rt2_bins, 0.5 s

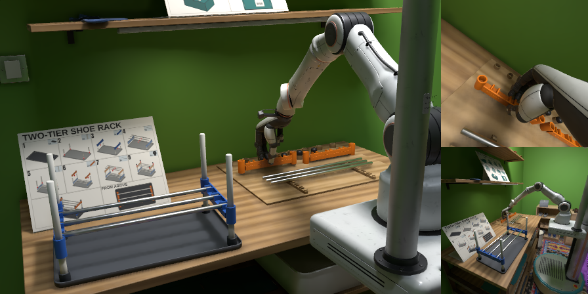R 837 -85 57, 1 0 -100, 100 -2 1, 20, tips 21 45 177, 34 87 178, 9 87 178, -14 57 93, -30 56 84. Base. Camera -592 727 602, 88 -38 -29, -41 -91 -4

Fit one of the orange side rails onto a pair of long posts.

0 128 128 146 128 128 128 249 130 138 125 127 122 126 127 122 126 128 127 123 128 130 124 128 128 128
